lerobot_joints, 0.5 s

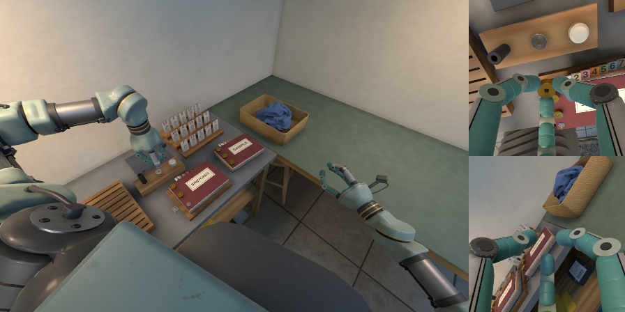R joints 31 38 -52 93 -28 12 -117, 587 -79 141, 64 77 -2, 6 -8 -99, 26, tips 0 -21 146, 18 10 146, -18 11 146. L joints 40 89 -50 116 -125 97 -3, 335 483 144, 0 0 -100, 100 -1 0, 18, tips 0 16 147, 14 -8 147, -16 -9 147. Torso joints 374. Base. Head 28 48. Camera 94 38 647, 59 31 -75, 46 -89 0
{"right_j1.pos": 30.9, "right_j2.pos": 38.3, "right_j3.pos": -52.3, "right_j4.pos": 92.8, "right_j5.pos": -28.1, "right_j6.pos": 11.7, "right_j7.pos": -117.1, "right_grip.pos": 18, "right_thumb_x.pos": 0.0, "right_thumb_y.pos": -21.0, "right_thumb_z.pos": 146.5, "right_index_x.pos": 18.0, "right_index_y.pos": 10.3, "right_index_z.pos": 146.3, "right_middle_x.pos": -18.1, "right_middle_y.pos": 11.1, "right_middle_z.pos": 146.2, "left_j1.pos": 39.9, "left_j2.pos": 88.9, "left_j3.pos": -50.2, "left_j4.pos": 116.3, "left_j5.pos": -125.2, "left_j6.pos": 97.4, "left_j7.pos": -2.9, "left_grip.pos": 13, "left_thumb_x.pos": 0.0, "left_thumb_y.pos": 16.0, "left_thumb_z.pos": 146.6, "left_index_x.pos": 14.4, "left_index_y.pos": -8.5, "left_index_z.pos": 146.7, "left_middle_x.pos": -15.6, "left_middle_y.pos": -9.3, "left_middle_z.pos": 147.1, "t1.pos": 374.4, "forward.pos": 0.0, "left.pos": 0.0, "turn_left.pos": 0.0, "pan.pos": 27.7, "tilt.pos": 48.4}

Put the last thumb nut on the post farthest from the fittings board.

{"right_j1.pos": 30.9, "right_j2.pos": 38.3, "right_j3.pos": -52.3, "right_j4.pos": 92.8, "right_j5.pos": -28.1, "right_j6.pos": 11.7, "right_j7.pos": -117.1, "right_grip.pos": 19, "right_thumb_x.pos": 0.0, "right_thumb_y.pos": -21.7, "right_thumb_z.pos": 145.9, "right_index_x.pos": 18.2, "right_index_y.pos": 10.3, "right_index_z.pos": 146.2, "right_middle_x.pos": -18.2, "right_middle_y.pos": 11.2, "right_middle_z.pos": 146.2, "left_j1.pos": 38.1, "left_j2.pos": 85.5, "left_j3.pos": -49.7, "left_j4.pos": 129.8, "left_j5.pos": -130.9, "left_j6.pos": 99.9, "left_j7.pos": 35.5, "left_grip.pos": 2, "left_thumb_x.pos": 0.0, "left_thumb_y.pos": 12.1, "left_thumb_z.pos": 144.9, "left_index_x.pos": 10.4, "left_index_y.pos": -5.5, "left_index_z.pos": 144.7, "left_middle_x.pos": -9.8, "left_middle_y.pos": -5.6, "left_middle_z.pos": 144.7, "t1.pos": 374.4, "forward.pos": -0.1, "left.pos": 0.0, "turn_left.pos": 0.0, "pan.pos": 27.6, "tilt.pos": 48.4}
